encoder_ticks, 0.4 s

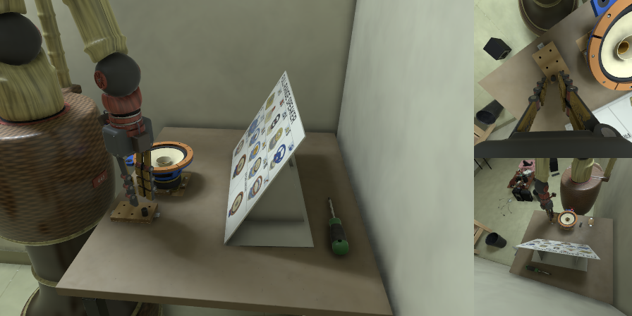R joints 18 3 45 110 1 22 -1, 414 -121 72, 0 1 -100, 31 95 1, 24. Torso joints 244. Camera 828 -681 539, -26 83 -49, 95 30 -1
2252,2080,2557,3302,2063,2301,2038,24,244

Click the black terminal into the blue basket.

2249,2087,2564,3300,2051,2286,2053,25,244
